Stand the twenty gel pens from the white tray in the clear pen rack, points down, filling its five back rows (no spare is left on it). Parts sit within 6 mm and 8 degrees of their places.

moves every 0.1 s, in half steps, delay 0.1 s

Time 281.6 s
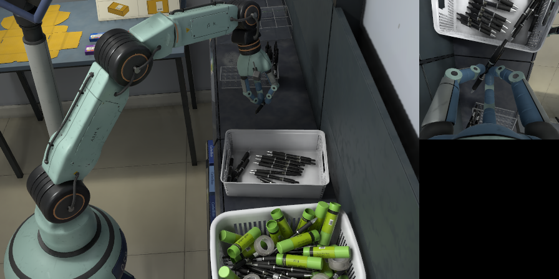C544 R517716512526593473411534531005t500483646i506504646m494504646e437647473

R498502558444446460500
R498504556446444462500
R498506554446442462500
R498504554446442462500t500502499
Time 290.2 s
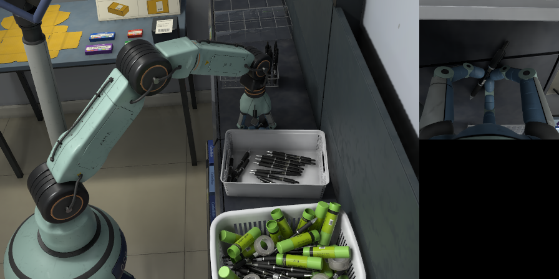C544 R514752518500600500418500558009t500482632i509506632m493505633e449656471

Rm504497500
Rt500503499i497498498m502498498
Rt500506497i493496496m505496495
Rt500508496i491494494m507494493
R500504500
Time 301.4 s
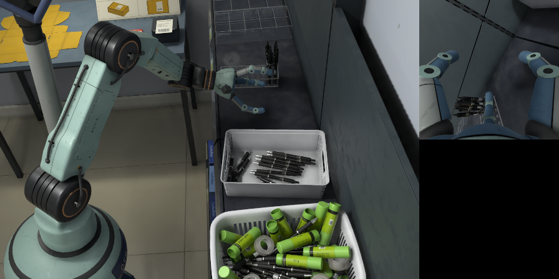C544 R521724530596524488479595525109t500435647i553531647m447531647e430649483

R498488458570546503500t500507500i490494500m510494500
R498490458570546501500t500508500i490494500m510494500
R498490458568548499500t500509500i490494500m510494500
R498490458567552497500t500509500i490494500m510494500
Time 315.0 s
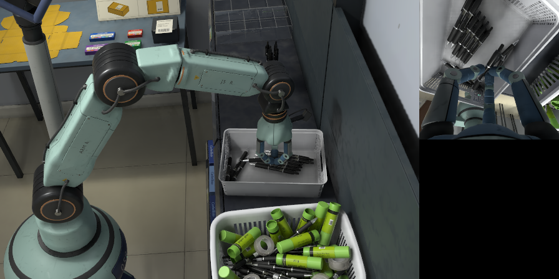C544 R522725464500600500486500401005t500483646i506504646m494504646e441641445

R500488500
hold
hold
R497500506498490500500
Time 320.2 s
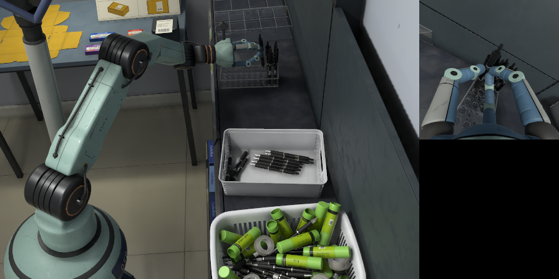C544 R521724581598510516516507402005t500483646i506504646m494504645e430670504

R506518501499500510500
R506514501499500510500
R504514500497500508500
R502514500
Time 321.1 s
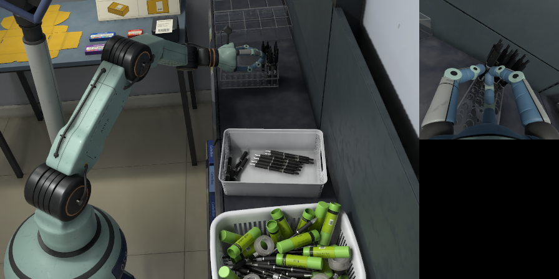C544 R522730581597517516515507401005t500483646i506504646m494504645e431672504

hold
Rt500505498i496497496m503498497
Rt500500499i505502499m495503500
R500498500t500497500i511505500m489506501
Rt500497501i511505501m489505502
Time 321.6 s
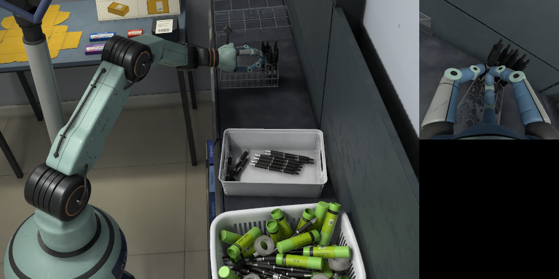C544 R522729581597517516515507401008t500483646i508506645m493505645e431672504

hold
hold
Rm498501500
hold
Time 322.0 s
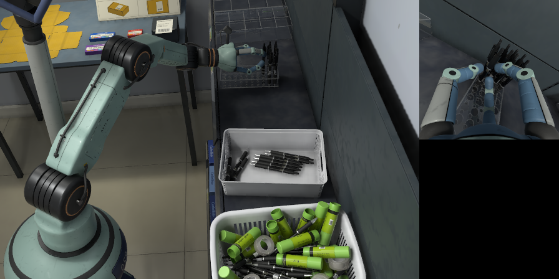C544 R522729581597517516515507401024t500480647i518510647m483510647e431671504

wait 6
R494498499
R488498497
R477496491500502502500
R468494482502504504500
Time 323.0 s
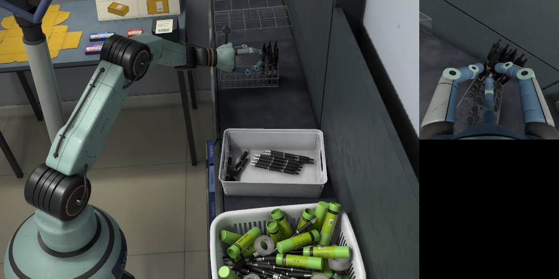C544 R520729580597518516515507401024t500480647i518510647m482510647e430670504

R468488458505514509500
R477486431506524517500
R492484401509536527500
R505484378513548534500
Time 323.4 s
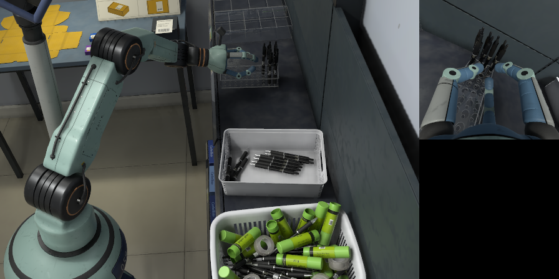C544 R515727565596529501497513401024t500480647i518510647m482510647e427660498

R512486369518554538500
R515486363522558541500
R517486361526560541500
R517488361528560541500
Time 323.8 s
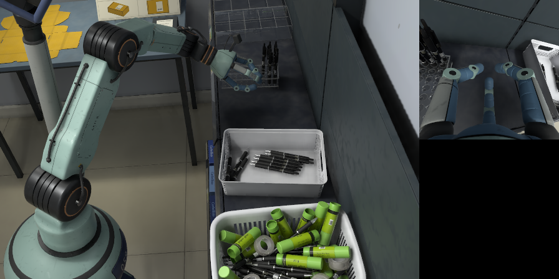C544 R516725536578557473454522414024t500480647i518510647m482510647e429650486

R515486361532560542500
R515486359536562542500
R517486357540564540500
R517488357542564539500
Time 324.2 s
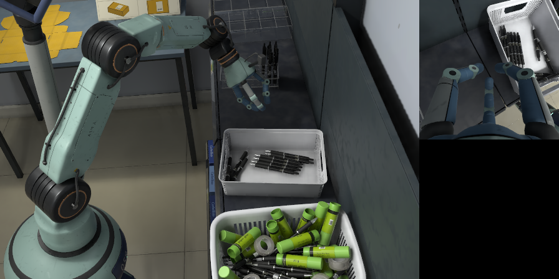C544 R518723505542584465416521450024t500480647i518510647m482510647e434643469

R515488357545564535500
R513488361545562531500
R511488376543558527500
R511488395538550520500
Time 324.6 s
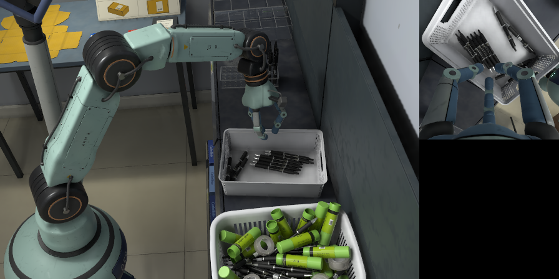C544 R519721477508599485400508498025t500480647i518510647m482510647e437639452

R508490424529536513500
R503494452517522508500
R502498480508510503500
R501500494
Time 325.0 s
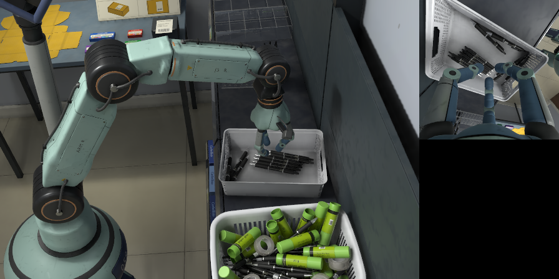C544 R520719466500600500402500517025t500480647i518510647m482510647e438639445

hold
hold
R498506502502502500500t500494500i505503500m495503500
R496514502504504496500t500482500i515509500m485509500
R492526501507506493500t500476500i521512500m479512500
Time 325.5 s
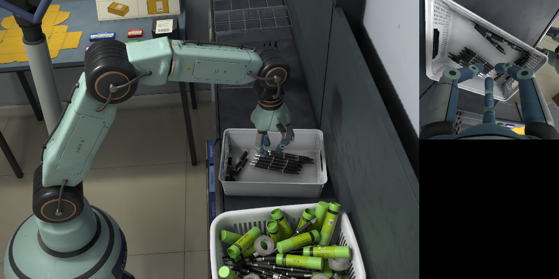C544 R520720466501600501402500518029t500477647i520511647m480511647e437638444

R486534501509508491500i517510500m483510500
R484540500511512489500
R486540501513514487500
R486540501513512487500
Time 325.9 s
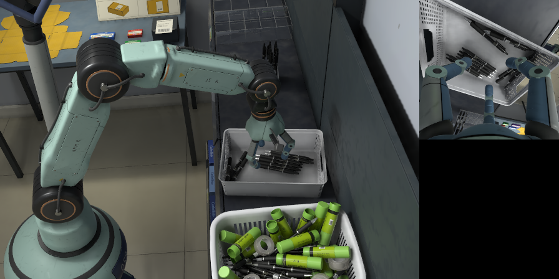C544 R517728466508599508404506526072t500455647i538522647m462522647e432635442

R484540500511512489500
R486540501509512491500
R490536501507510493500
R496532500
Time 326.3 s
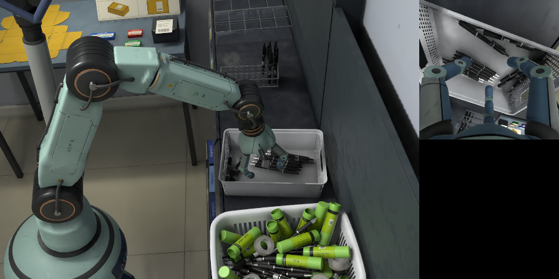C544 R515737467517597515407511535074t500455647i539523647m461522647e430634441

R498528500
R498522500
R500516500
R500514500
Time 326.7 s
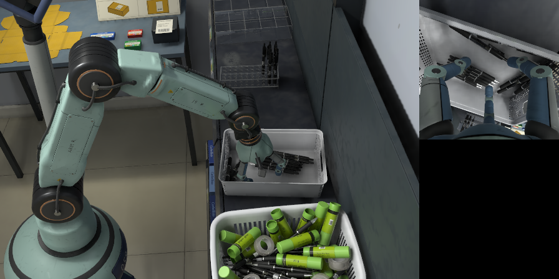C544 R514742467518597515408512536074t500455647i539523647m461522647e432635442

R500512500
R500508500
R500504500
R500502502
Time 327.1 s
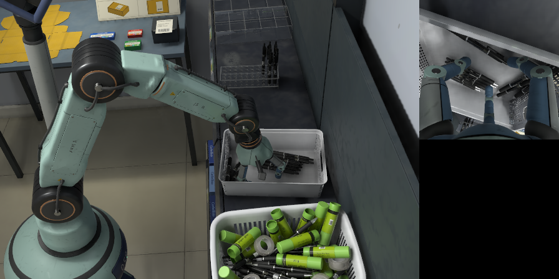C544 R514745467518597515408512536074t500455647i539523647m461522647e433635442

R502500504
R507500513
R512500523
R513500530
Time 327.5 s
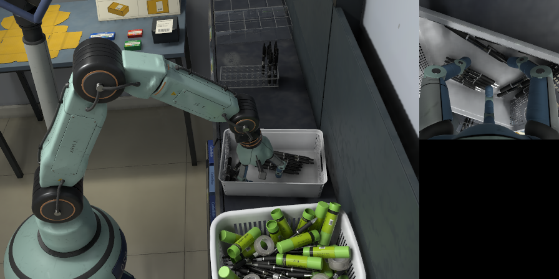C544 R515745468518597515408512536074t500455647i539523647m461522647e434636443

R513502532
R515500534
R513498532
R510494521
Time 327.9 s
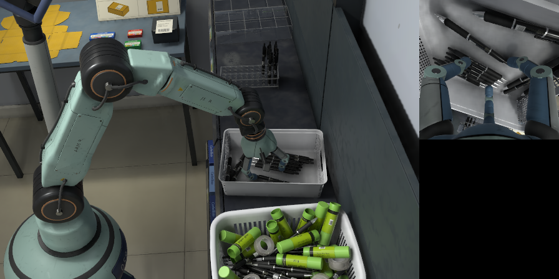C544 R518745475518597515408512536074t500455647i539523647m461522647e437638446

R505490513
R502484504
R500482500
hold
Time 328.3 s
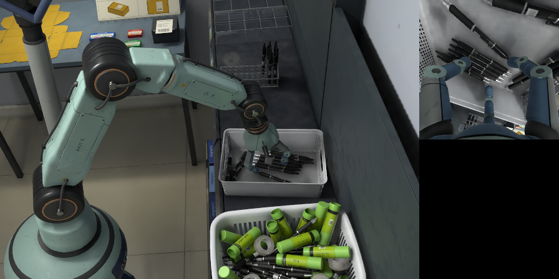C544 R519742478518597515408512536074t500455647i539523647m461522647e436638446

hold
hold
R500496500t500512500i490494500m510494500
R500490500
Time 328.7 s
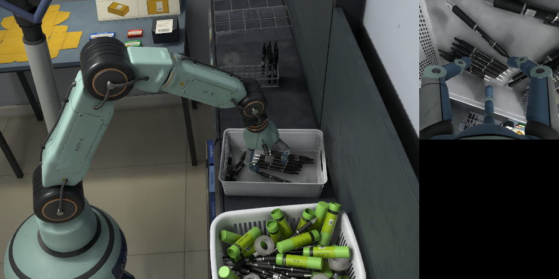C544 R519741478518597515408512536071t500457647i538522647m462522647e436638446

R502474500t500513500i490494500m511494500
R502460500500502500500t500513500i489494500m511494500
R504450496502514502500t500512500i489494500m511494500
R507446491503528506500t500506500i494496500m505497500
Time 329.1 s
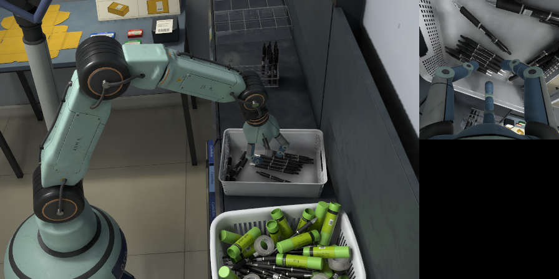C544 R520733477518597515409511540038t500474647i524514647m476514647e433636445

R512450483505548511500t500504500i495497500m505497500
R518460480504568517500t500504498i496498498m504498498
R523474474506584519500t500508497i492496497m508495497
R525484471506598521500t500500499i499499500m501499500
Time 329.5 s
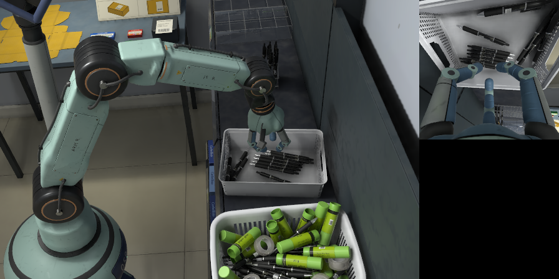C544 R523724473514598511437500578025t500480646i518511646m482511646e435637444

R526488467504604519500t500498501
R526488467500606518500
R525488469498604516500
R525490469499602514500
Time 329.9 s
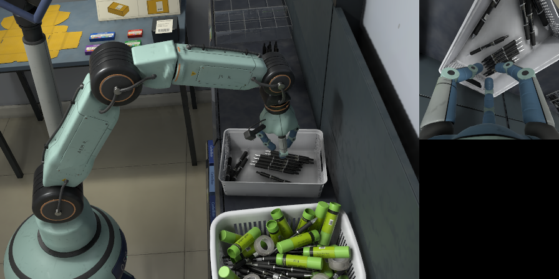C544 R528721465506600504511495599027t500478647i519511647m481510647e442641444

R521490472497592510500
R516492478495578508500
R512494483497556506500
R507496491498534502500
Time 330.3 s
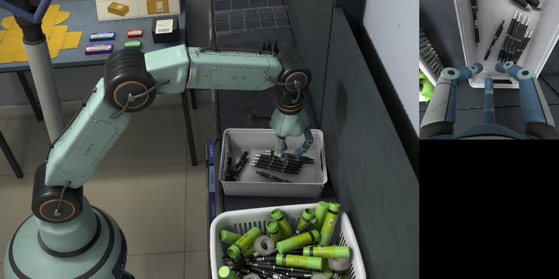C544 R532720460500600501564500577027t500478647i519511647m481511647e447645444

R503498494498516500500
R500500500
hold
hold
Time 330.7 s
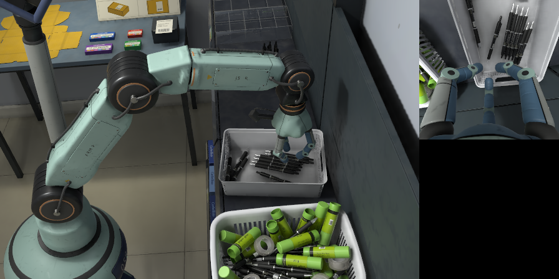C544 R532719460500600500569500572027t500478647i519511647m481511647e448646444

R498512504500496500500t500501500i499500500m501500500
R491526509500492500500t500504499i495497498m505497498
R482548518500484502500t500501500i499500500m501500500
R475564526500478500500t500503499i496498499m504498499
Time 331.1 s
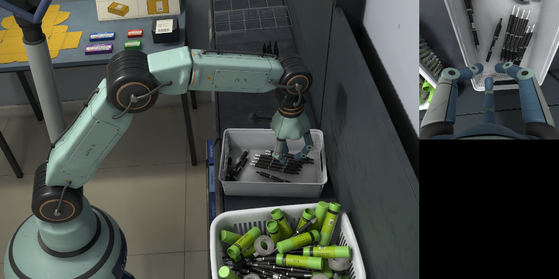C544 R530725462500600500564501577022t500481646i516509646m484509646e447646445

R473576527502476500500t500499501i501501501m499501501
R475574526502478500500t500503499i497498499m503498499
R482568516500484500500t500500501i501500501m499501501
R489554509500492500500
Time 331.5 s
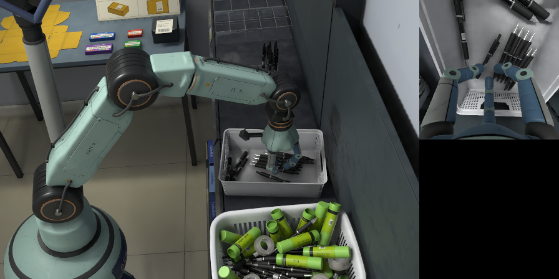C544 R525741467500600500552500586019t500482646i515509646m485509646e448646447

R496540504500496500500
R498528502t500499500m499500500
R500516500
R500508500
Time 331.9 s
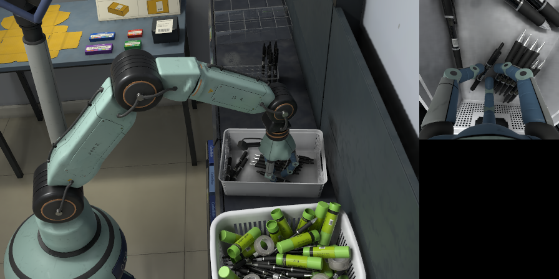C544 R525748467500600500550500587022t500481647i516509647m484510646e449648448

hold
R500502500
Ri501501500
hold
Rt500505500i496498500m504498500
hold
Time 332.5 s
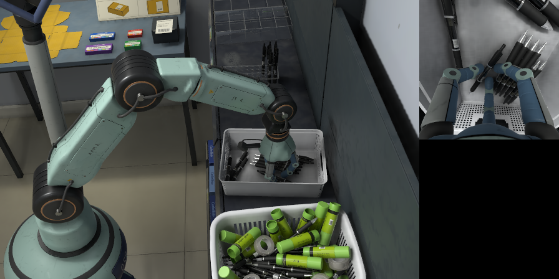C544 R525748467500600500550500587022t500481647i516509646m483509646e449648448

Rt500505500
Rt500501500i496498500m504498500
Ri495497500m504497500
Rm504497500
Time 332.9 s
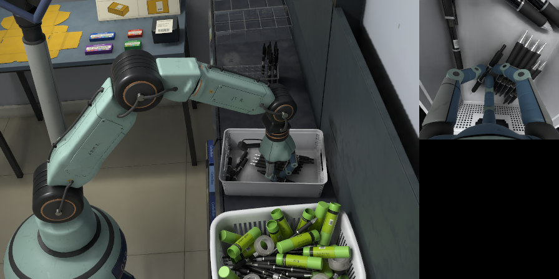C544 R525748467500600500550500587014t500484647i513508647m487508647e449648448

Ri495497500m505497500
Rt500501499i495496499m505497499
Ri495496499m505496499
Ri494496499m505496499
